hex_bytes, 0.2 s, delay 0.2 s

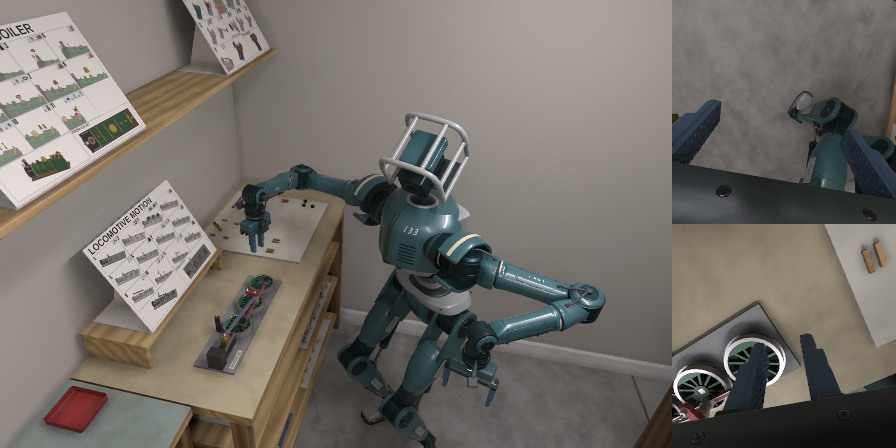R -256 982 1381, -1 100 -1, 52 1 86, 30. L 382 1074 849, 0 100 0, -85 0 53, 110. Base. Camera 1107, 1 54 84, 100 -2 0

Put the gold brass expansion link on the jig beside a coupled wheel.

9F4A117F57F781497CB92800800800800800800000800800800
